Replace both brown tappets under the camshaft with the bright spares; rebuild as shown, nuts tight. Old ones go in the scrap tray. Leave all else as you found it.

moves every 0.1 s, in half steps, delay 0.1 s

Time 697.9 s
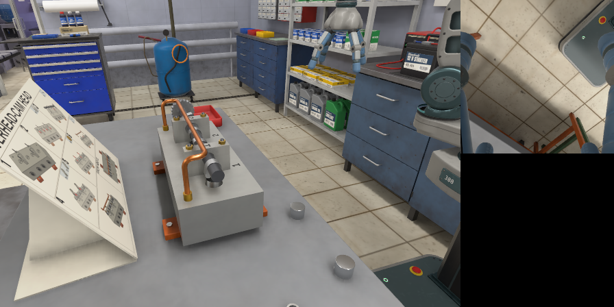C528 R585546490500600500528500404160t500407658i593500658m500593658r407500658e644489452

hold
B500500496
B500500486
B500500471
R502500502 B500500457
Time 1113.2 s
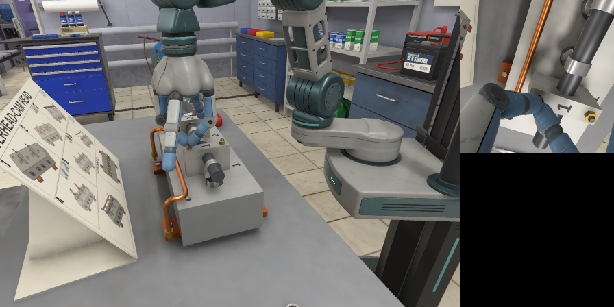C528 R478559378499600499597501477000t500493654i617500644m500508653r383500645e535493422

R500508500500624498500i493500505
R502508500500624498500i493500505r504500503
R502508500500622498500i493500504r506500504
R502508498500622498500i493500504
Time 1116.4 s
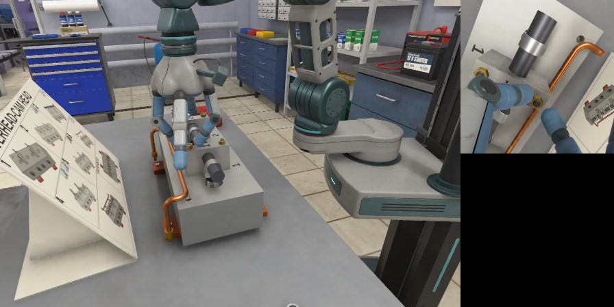C528 R478559378500600500401500485020t500481657i624500638m500520657r376500638e539491417

R500500500500378500500
R500500500500378500500
R500500500502380502500
R500500500500380502500
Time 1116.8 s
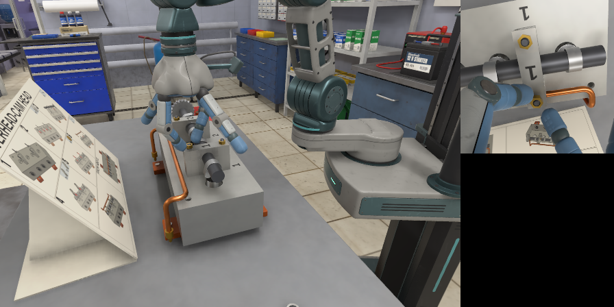C528 R478559378500600500450500413020t500481657i624500638m500520657r376500638e537492419

R500500500500378500500
R500500502500378500500
R500500500500378502500
R500500500500380502500
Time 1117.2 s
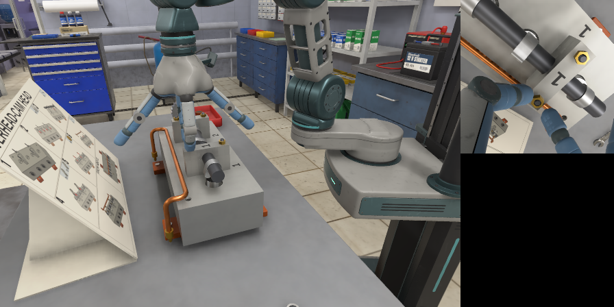C528 R478559378500600499526499403020t500481657i624500638m500520657r376500638e536492421

R500502500502380500500
R500504500502378500500t500503500m500497500
R502504498500378500500t500504500m500495500
R500500500498382502500t500505500
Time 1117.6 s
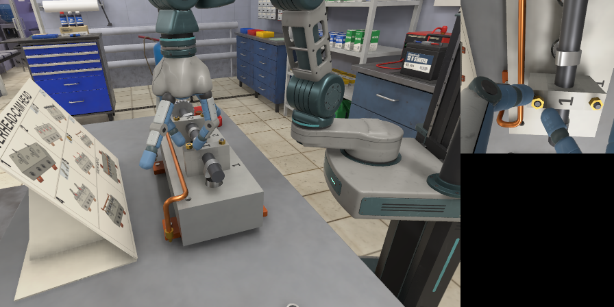C528 R478560378500600500592500460019t500481657i624500638m500519657r376500638e535493422

R500500502500418502500t500505500m500495500
R500500500500466500500t500505500m500495500
Rt500503500m500495500
Rt500509494i499500501m500485491r501500501
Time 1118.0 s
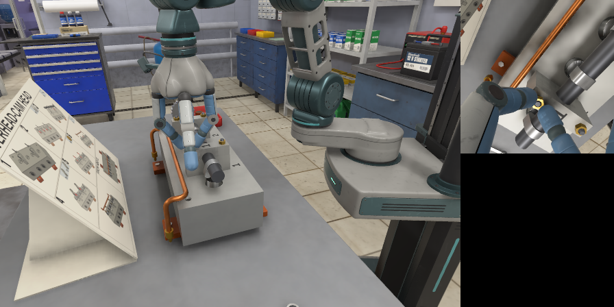C528 R478559378500600500598500518008t500487658i624500638m500514658r376500638e534494423

Rt500521486i496500504m500468476r504500504
R500502500500520500500t500522484i493500506m500466473r507500506
R498506500500564500500t500516490i493500506m500474481r507500506
R498508500500604500500t500517489i494500505m500473480r506500505
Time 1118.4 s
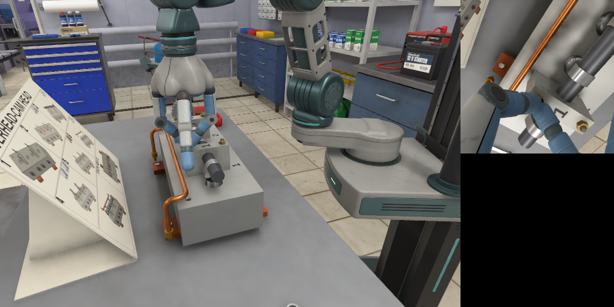C528 R478559378500600500600500507000t500493654i620500642m500507654r381500642e534494423

R500508500500622500500i494500505m500472478r506500505
R500508500500624498500t500518488
R500508500500624498500t500495503i505500496m500504503r495500495
R500508500500624498500t500507496i508500493m500486491r492500493e500500498
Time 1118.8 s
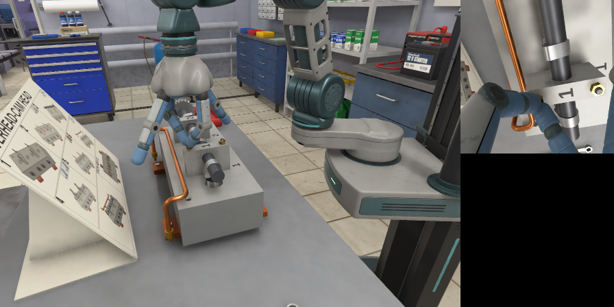C528 R478559378499600499570500429000t500493654i613500647m500507654r387500647e535493422

R500508500500624498500t500518487i505500496m500470476r495500496
R500508502500622498500t500526480i498500502m500462464r503500502
R502508500500622498500i493500505r507500505
R502508500500624498500i493500506r507500505
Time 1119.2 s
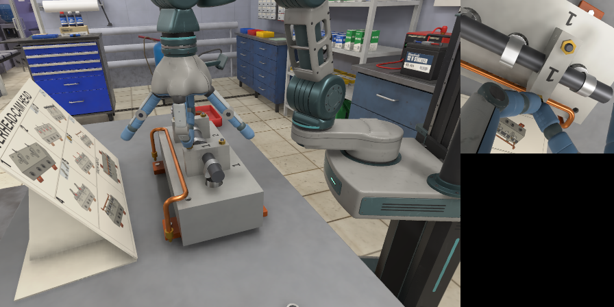C528 R477559378499600499488499401000t500492654i618500644m500506654r383500644e536492421

R502508500500624498500i493500505r507500505
R502508498500624498500i493500505r507500505
R502508498500622498500i495500503r507500505
R502508498500622498500i496500502r507500504
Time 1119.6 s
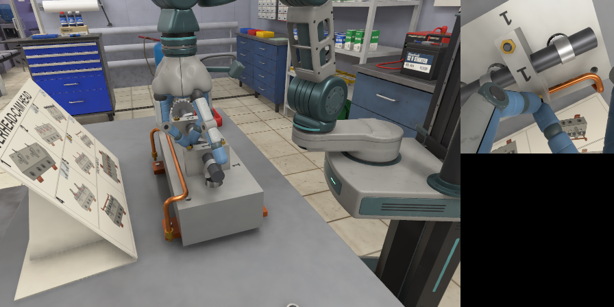C528 R477559378499600500415499448000t500492654i609500650m500507654r391500650e538491419

R502508498500622498500i497500502
R500508498500622498500i495500503
R500508496500624498500i495500503r503500502
R500508496500624500500i498500501r504500502
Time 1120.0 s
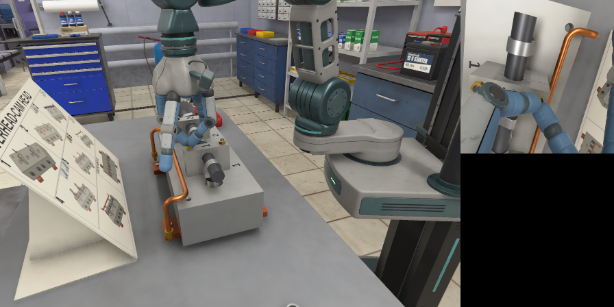C528 R478559378500600500406500533000t500492654i605500653m500506654r397500653e539491416

R500508496498622500500i499500500e508498492
R500508496498622500500i499500500r501500500e506498494
R498508496500624500500i498500501r501500500
R498506496500624500500t500524482i499500500m500464467
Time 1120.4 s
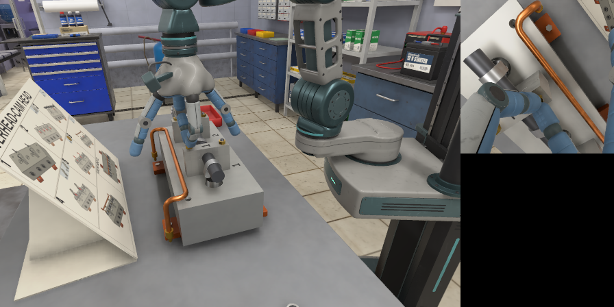C528 R478559378500600500467500594000t500492654i602500654m500506654r400500655e540490414

R498504498500624500500t500513490i508500496m500477482r491500495
R498500498498586500500t500497500i515500491m500500498r485500491
R498498498498494502500t500489503i515500490m500513503r477500485
R498496498500416502500t500487504i511500492m500515504r484500488
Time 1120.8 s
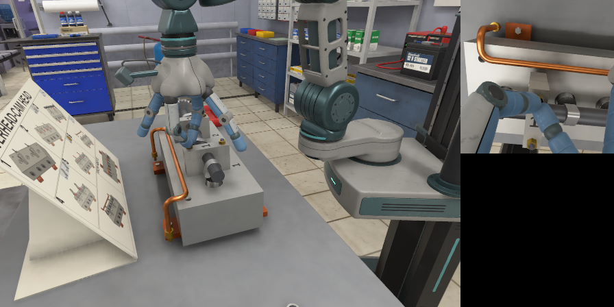C528 R478559378501600500535500594000t500492653i609500650m500507654r394500651e542490410

R500498500500384500500i507500494m500514504r489500491
R500500500500378500500t500497501i506500495m500505502
R498500500500376500500i505500495
R500500500500378500500m500499500
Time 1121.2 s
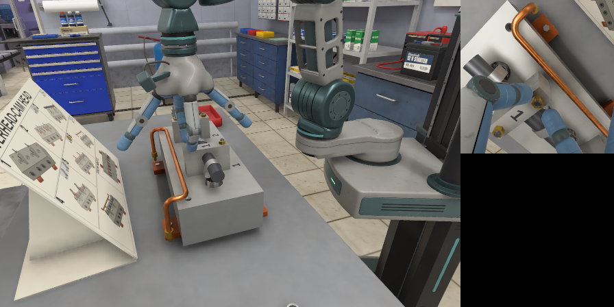C528 R478559378500600500464500593022t500480657i620500642m500521658r377500639e541490413

R500500500500378500500
R500500502500378500500
R500500502500378500500
R500500500500380500500
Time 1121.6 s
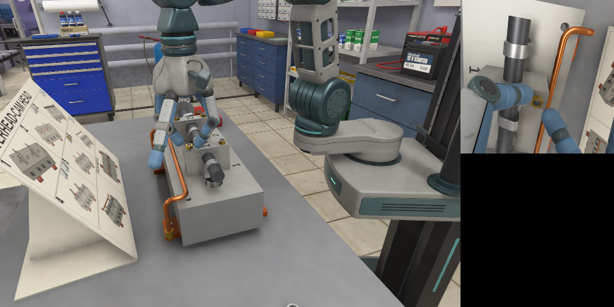C528 R478559378500600500402500518021t500480657i624500639m500520658r376500638e539491416

R500500500500380500500
R500500500500378500500
R500500500500378500500
R500500500500380500500
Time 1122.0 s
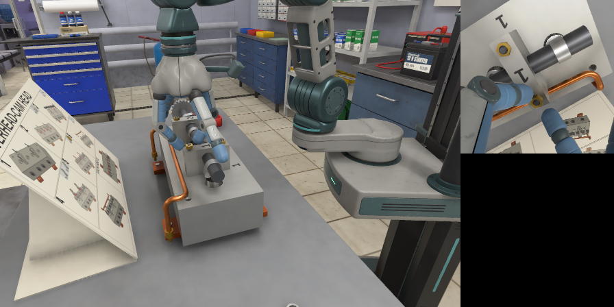C528 R478559378500600500424500435021t500480657i624500639m500520658r376500638e538491418

R500500500500380500500
R500500500500378502500
R500500500500378502500
R500500500500380500500
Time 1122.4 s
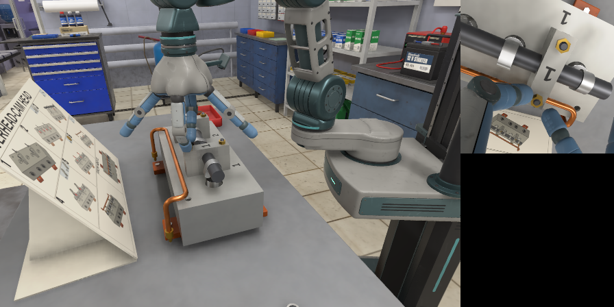C528 R478559378500600500504500400021t500480657i624500639m500520658r376500638e536492420

R500500500500380500500
R500502500500378502500
R500502500500378502500
R500504500500378500500t500504500m500494500
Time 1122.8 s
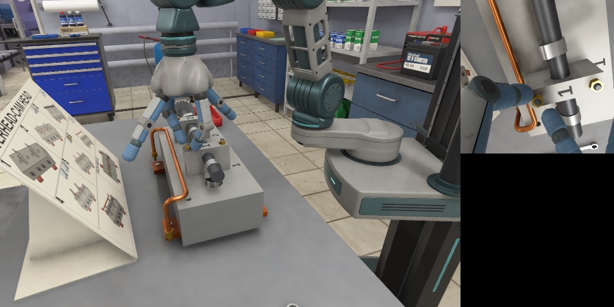C528 R478559378500600500580500440021t500480657i624500639m500520658r376500638e535493422

R500504500500380500500
R500500502500398502500t500505500
R500500502500442502500t500505500m500494500
R500500500t500505500m500494500
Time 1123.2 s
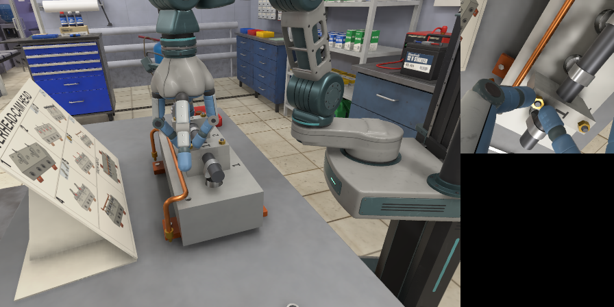C528 R478560378500600500599500515011t500485657i624500639m500515658r376500638e534494423

Rt500505500m500499499
Rt500504497m500491494r501500501
R500502500500504500500i498500501r503500503
R500504500500540500500t500506497i498500502m500489495r504500504
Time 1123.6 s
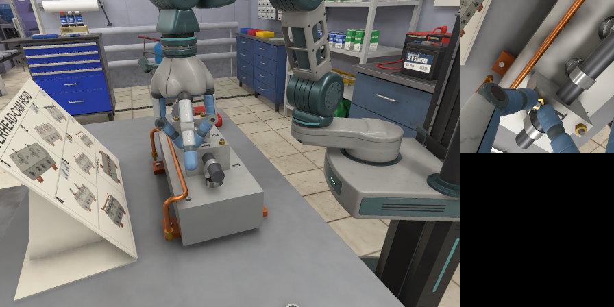C528 R478559378500600500598500518006t500488658i624500639m500513658r376500638e534494423

R500506500500588500500i497500503m500492498r504500503
R500506500500616498500i496500504m500494499r501500501
R498508500500624498500t500503499i497500502m500493498r501500501
R498508500500624498500t500504498i499500501m500493496r503500502
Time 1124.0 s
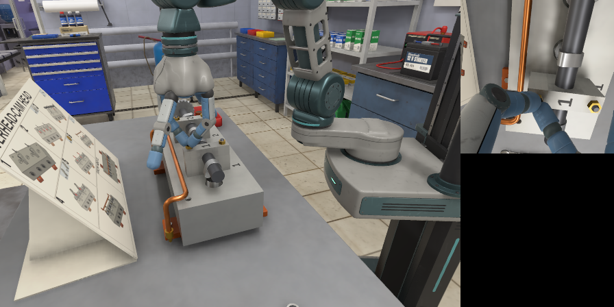C528 R478559378500600499590500456000t500492656i620500642m500506655r380500642e535493422

R498510500500624498500m500492495r502500501e500500498
R498510500500624498500t500505497m500491494r501500501e500500498
R500508500500624498500t500506497i499500500m500489494r503500502e502498494
R500508500500622498500e504498492
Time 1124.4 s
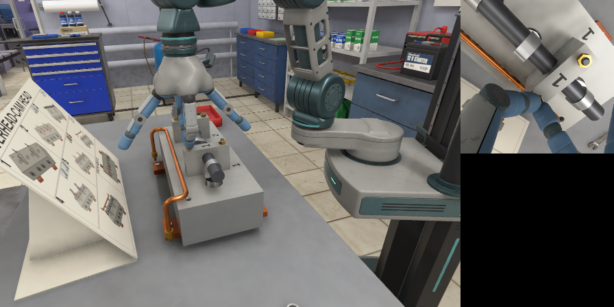C528 R478559378499600499521499402000t500492655i619500642m500506655r382500643e536492421

R500508500500622498500t500508496i498500501m500487492e504498492
R500508500500624498500i495500504m500486491r502500502e504498492
R500508500500624498500t500509495i496500503m500485491r502500502e504496492
R500508500500622498500t500510494i496500503m500484489
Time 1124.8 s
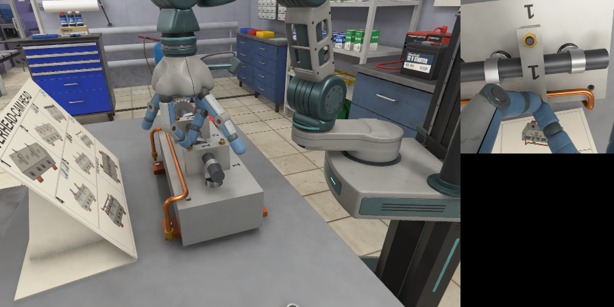C528 R478559378499600499437499423000t500492655i616500645m500506655r385500646e537492420

R502508500500622498500i497500503m500483489r500500499
R502508498500624498500t500511493i497500502m500482488r499500499
R502508498500624498500t500512493i497500502m500481487r501500501
R502508498500622500500t500513492i499500500m500480486r503500502
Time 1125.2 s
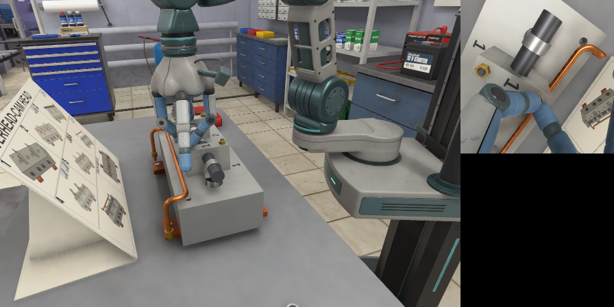C528 R478559378500600500400500501000t500492655i612500648m500506655r386500646e538491418

R500508498500622500500i498500501m500479485
R500508498500622498500t500514491m500478484r501500500
R500508498500624498500t500515491m500477484r502500501
R500508498500624500500t500515490i498500501m500476482r503500502
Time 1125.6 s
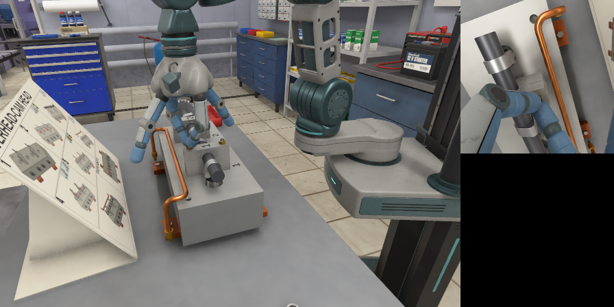C528 R478559378500600500438500578000t500492655i610500649m500506655r389500648e540490415

R500508498500622500500t500516490i498500501m500475482
R500506498498622500500t500511493i501500499m500481487r499500499
R500502498500618500500t500500498i508500495m500497496r491500494
R498500498500544500500t500490501i514500490m500510501r487500490e500500498
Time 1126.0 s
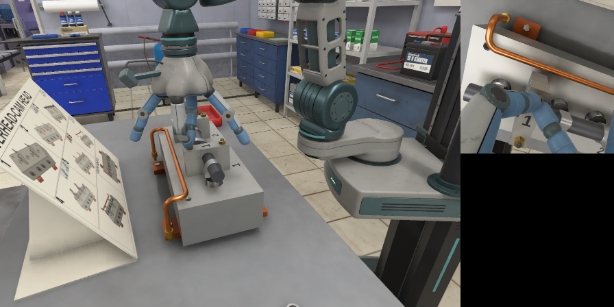C528 R478559378500600500511500599000t500492655i609500649m500506655r391500650e542490411

R498498498500448500500t500488503i513500490m500514503r488500491
R500496500500392500500m500515503r492500493
R500498500500378500500m500508502
R500500498500378500500t500499500m500502500
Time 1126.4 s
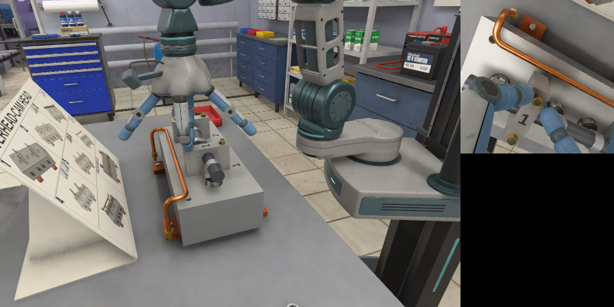C528 R478559378500600500485500599020t500481658i623500639m500520657r377500639e541490412

R500500502500378500500m500499500
R500500502500378500500
R500500500500378500500
R500500500500378500500
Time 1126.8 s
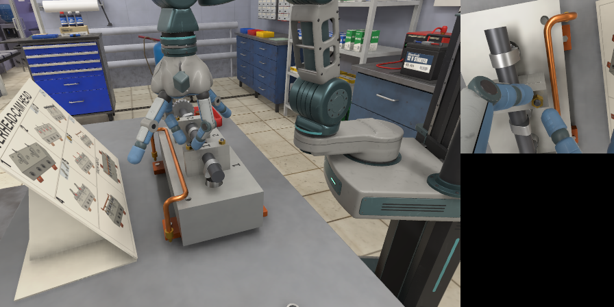C528 R478559378500600500413500550020t500481657i624500638m500520657r376500638e539491415

R500500500500380500500
R500500500500380500500
R500500500500378500500
R500500500500378500500
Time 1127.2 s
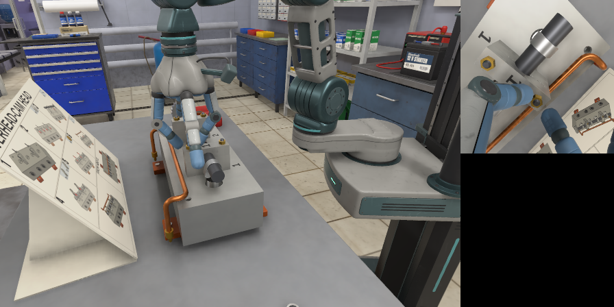C528 R478559378500600500407500464020t500481657i624500638m500520657r376500638e538491418

R500500500500380500500
R500500500500380500500
R500500500500378500500
R500500502500378500500
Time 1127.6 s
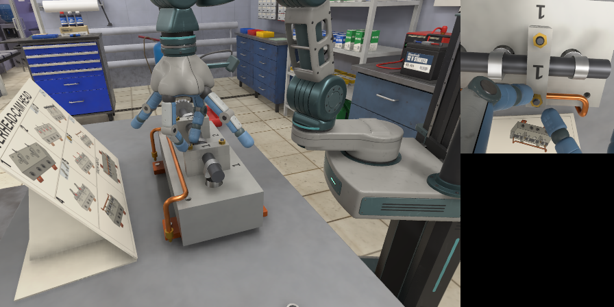C528 R478559378500600500470500405020t500481657i624500638m500520657r376500638e537492420

R500500500500378502500
R500500500500380502500
R500500500500380502500
R500502500500378500500
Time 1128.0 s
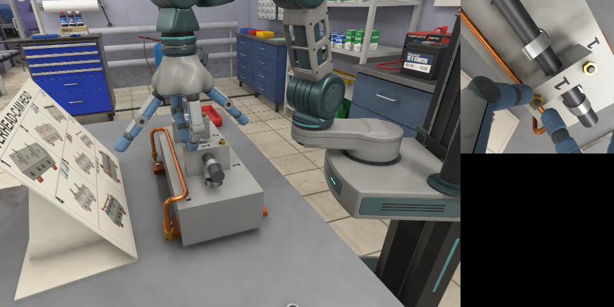C528 R478559378500600500556500417020t500481657i624500638m500520657r376500638e535492421

R500504500502378500500t500503500m500497500
R500504500500380502500t500505500m500495500
R500502500500382502500t500505500m500495500
R500500502500418500500t500505500m500495500
